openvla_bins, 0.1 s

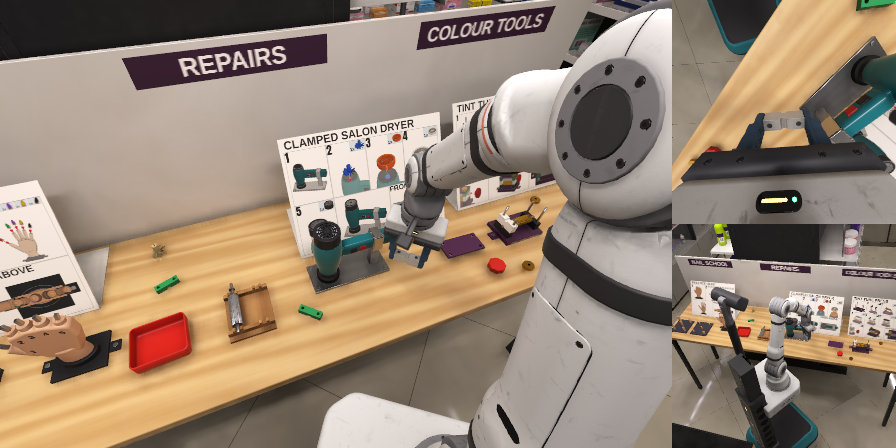R 153 71 685, -1 68 73, -92 -29 26, 53. Base. Camera 669, 0 -68 -74

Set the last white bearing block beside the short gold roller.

147 122 133 128 135 136 97 128 128 128
